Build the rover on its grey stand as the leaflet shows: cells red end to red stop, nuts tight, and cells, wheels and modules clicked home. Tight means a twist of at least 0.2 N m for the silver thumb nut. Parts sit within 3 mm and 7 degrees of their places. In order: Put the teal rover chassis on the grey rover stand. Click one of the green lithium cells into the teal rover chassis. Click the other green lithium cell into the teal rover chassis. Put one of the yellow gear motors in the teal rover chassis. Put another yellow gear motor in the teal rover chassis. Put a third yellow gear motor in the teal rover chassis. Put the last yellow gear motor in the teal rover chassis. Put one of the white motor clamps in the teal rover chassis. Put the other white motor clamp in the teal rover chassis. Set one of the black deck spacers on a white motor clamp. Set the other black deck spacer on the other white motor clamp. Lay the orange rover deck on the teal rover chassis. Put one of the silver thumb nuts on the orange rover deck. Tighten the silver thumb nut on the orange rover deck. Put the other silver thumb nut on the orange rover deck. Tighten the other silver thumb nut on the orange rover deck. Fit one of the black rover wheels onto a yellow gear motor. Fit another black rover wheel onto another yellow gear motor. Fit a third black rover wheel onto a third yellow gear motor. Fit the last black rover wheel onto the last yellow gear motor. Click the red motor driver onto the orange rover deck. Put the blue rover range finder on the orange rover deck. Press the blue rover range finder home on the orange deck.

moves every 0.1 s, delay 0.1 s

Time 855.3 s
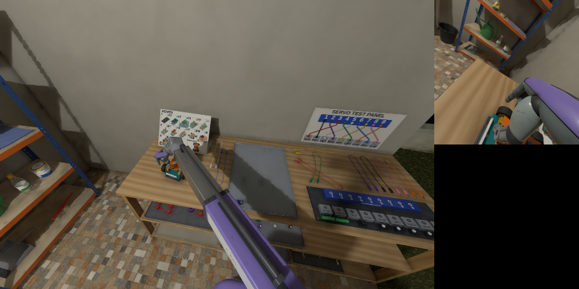C540 R417683411500600500408500539029t515515622i515581623m507537586r492532578l482532570e458632382

hold
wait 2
R505489498500499500500t500496500i500503500
R511481495
R527481489500498500500i500503500
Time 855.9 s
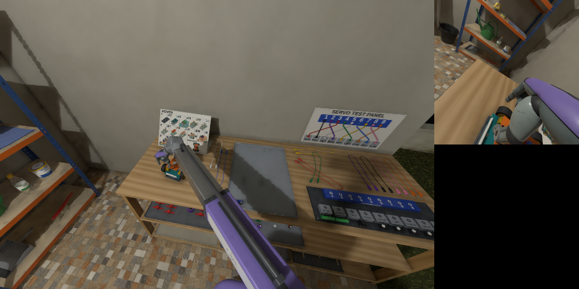C540 R419680410500600500408500538032t515512622i515583623m507537586r492532578l482532570e460629381

R544489483500497500500
R556497480500496500500
R560502478500496500500
R562507477500496500500
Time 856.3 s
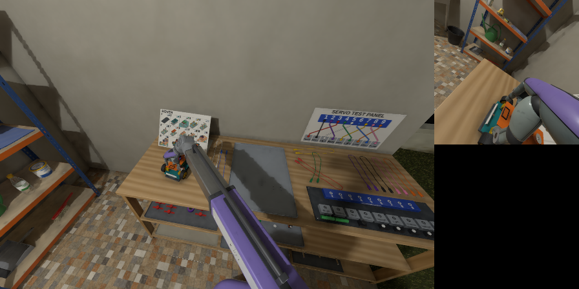C540 R438678403499600501406499534034t515511622i515584623m507537586r492532578l482532570e478627374

R563509476499497500500
R561510477499497499500
R562511477499497499500
R562511477500496499500
